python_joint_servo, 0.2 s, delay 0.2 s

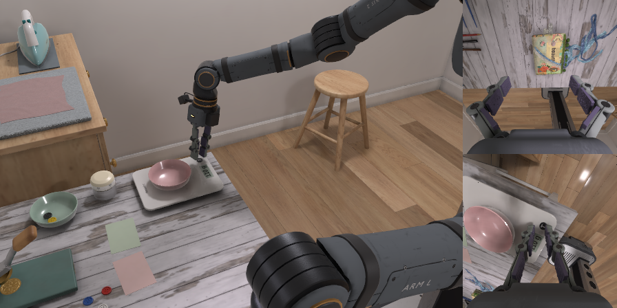R joints 16 41 50 50 -66 41, 474 -548 52, 20 7 -98, -92 -34 -21, 20. L joints 51 0 55 0 -106 0, 641 216 259, 0 0 -100, 0 -100 0, 106. Torso joints 830. Camera 772 394 782, -31 -74 -60, -92 40 -1
right.servo_j([0.277, 0.712, 0.867, 0.869, -1.156, 0.714])
right.gripper.move(0.020)
left.servo_j([0.888, 0.001, 0.965, 0.000, -1.852, 0.001])
left.gripper.move(0.106)
torso.move(0.830)

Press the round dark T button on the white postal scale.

right.servo_j([0.313, 0.688, 0.795, 0.852, -1.128, 0.676])
right.gripper.move(0.000)
